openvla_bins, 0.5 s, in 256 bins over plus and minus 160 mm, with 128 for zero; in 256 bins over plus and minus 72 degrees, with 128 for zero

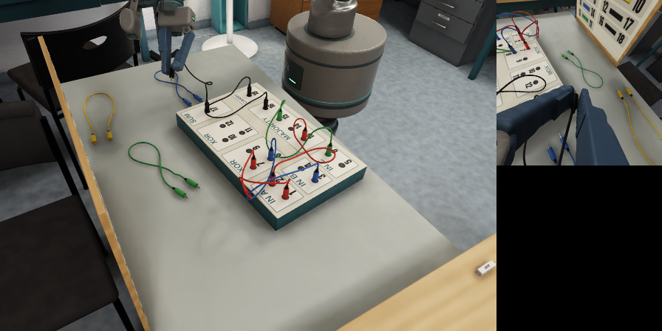R -198 -240 934, -3 100 -3, -98 -2 17, 10. Base. Camera 1402, 3 -72 -70

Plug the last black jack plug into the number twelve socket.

197 165 96 174 117 106 15 128 128 128
